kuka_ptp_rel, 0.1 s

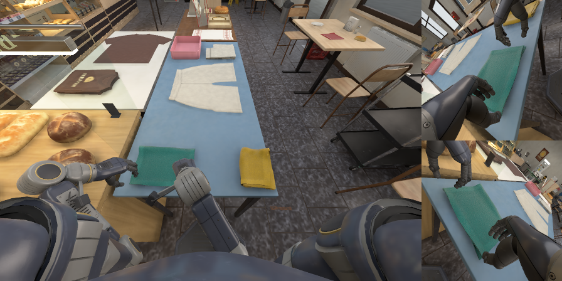R joints 62 -29 -113 112 -37 -84 9, 305 108 77, 0 0 -100, 90 44 0, 39, tips 15 20 124, 21 74 125, 4 74 125, -12 75 122, -27 77 110. L joints 96 12 -47 118 52 -116 -64, 305 331 71, 0 0 -100, -74 67 1, 39, tips 15 -20 124, 21 -74 125, 4 -75 125, -12 -75 122, -28 -77 110. Torso joints 603. Base. Head 0 54. Camera 104 2 615, 58 0 -81, 0 -100 0

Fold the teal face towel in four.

R: PTP_REL {A1 0.98, A2 -0.35, A3 -0.25, A4 -0.05, A5 0.73, A6 -0.07, A7 -1.57}
R: GRIP(39.4)
L: PTP_REL {A1 -0.80, A2 2.07, A3 -0.93, A4 -1.46, A5 1.86, A6 0.03, A7 -0.66}
L: GRIP(39.7)
